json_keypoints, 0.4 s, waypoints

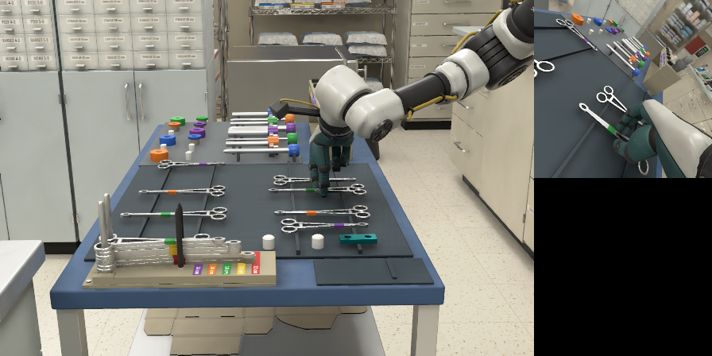R 252 -552 23, 0 0 -100, -34 -94 0, 12, tips 15 33 124, 24 61 125, 7 60 126, -10 40 66, -21 39 59. Base. Camera 832 496 426, -39 -87 -31, -91 41 -1
{"arm": {"points": [252.9, -551.7, 143.1, 257.9, -536.5, 23.1, 247.0, -566.8, 23.2], "thumb": [15.3, 33.1, 124.3], "index": [24.1, 60.8, 125.3], "middle": [6.7, 59.7, 125.6], "ring": [-9.7, 40.4, 65.8], "little": [-21.4, 38.9, 59.4]}, "base": [0.0, 0.0, 0.000]}

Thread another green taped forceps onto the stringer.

{"arm": {"points": [253.0, -551.6, 143.2, 255.8, -542.3, 23.2, 249.0, -561.1, 23.2], "thumb": [15.3, 34.7, 124.1], "index": [23.6, 55.4, 125.5], "middle": [6.3, 56.5, 125.5], "ring": [-9.7, 40.4, 65.9], "little": [-21.5, 38.9, 59.7]}}
